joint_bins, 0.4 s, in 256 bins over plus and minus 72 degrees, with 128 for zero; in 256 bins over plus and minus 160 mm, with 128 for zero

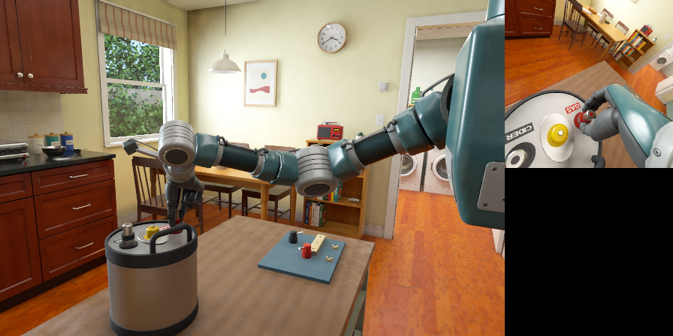R joints 59 8 -56 74 12 -113 108, 648 -39 1044, 14 6 -99, 38 -92 -1, 20, tips 14 27 125, 24 62 125, 6 63 126, -10 42 56, -22 42 51. Torso joints 828. Base. Camera 146 522 1310, 46 -87 -19, -88 -47 2

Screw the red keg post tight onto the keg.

125 149 124 152 144 160 86 73 129 124 128 128 133 128 128 132 128 128 128 128 128 128 128 128 128 128 128
